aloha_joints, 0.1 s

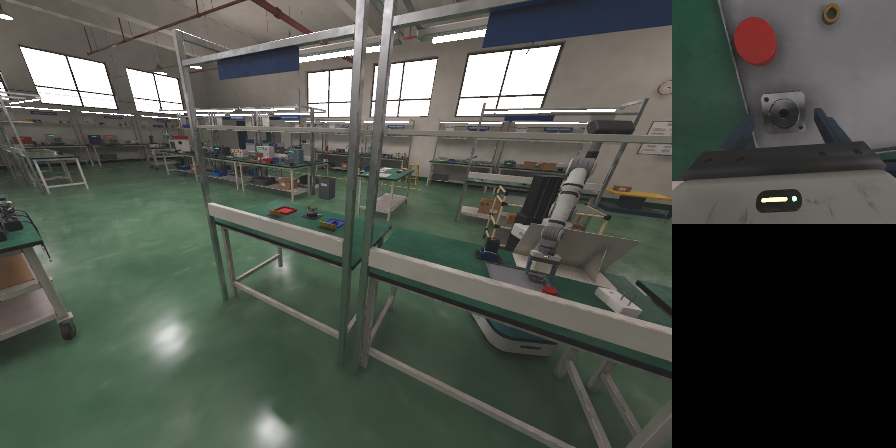R joints 42 38 115 13 17 -31, 456 -332 844, 18 -7 -98, -39 -92 0, 86. Torso joints 517. Base. Camera 1557 -1317 1492, -93 -8 -37, -10 99 3
[0.725, 0.668, 2.012, 0.228, 0.289, -0.537, 0.78, 0.517, 0.000, 0.000, 0.000]

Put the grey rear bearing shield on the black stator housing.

[0.723, 0.705, 2.001, 0.250, 0.261, -0.559, 0.78, 0.517, 0.000, 0.000, 0.000]
